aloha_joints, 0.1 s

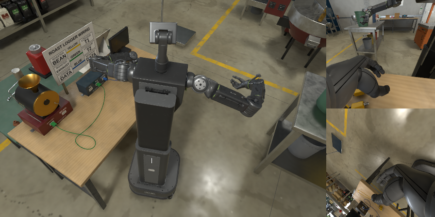R joints -38 71 28 82 136 -64 81, 424 -478 1058, 55 84 6, 16 -3 -99, 29, tips 12 18 105, 20 60 106, 5 60 105, -8 34 55, -18 33 50. L joints 52 55 -76 96 119 -73 -44, 352 168 962, -61 -7 -79, -12 99 0, 29, tips 13 -19 104, 20 -60 105, 5 -60 105, -8 -34 55, -18 -33 50. Torso joints 839. Base. Camera -761 -110 2096, 62 6 -79, 16 -99 5
[0.907, 0.960, -1.332, 1.683, 2.085, -1.279, -0.763, 0.36, 0.013, -0.019, 0.104, 0.020, -0.060, 0.105, 0.005, -0.060, 0.105, -0.008, -0.034, 0.055, -0.018, -0.033, 0.050, -0.669, 1.246, 0.494, 1.436, 2.374, -1.114, 1.409, 0.36, 0.012, 0.018, 0.105, 0.020, 0.060, 0.106, 0.005, 0.060, 0.105, -0.008, 0.034, 0.055, -0.018, 0.033, 0.050, 0.839, 0.000, 0.000, 0.000]

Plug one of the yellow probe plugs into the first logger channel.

[0.907, 0.959, -1.331, 1.681, 2.085, -1.279, -0.764, 0.37, 0.013, -0.018, 0.104, 0.020, -0.060, 0.105, 0.005, -0.060, 0.105, -0.008, -0.034, 0.055, -0.018, -0.033, 0.050, -0.667, 1.248, 0.490, 1.434, 2.375, -1.113, 1.409, 0.36, 0.013, 0.018, 0.105, 0.020, 0.060, 0.106, 0.005, 0.060, 0.105, -0.008, 0.034, 0.055, -0.018, 0.033, 0.050, 0.839, -0.002, 0.003, -0.059]
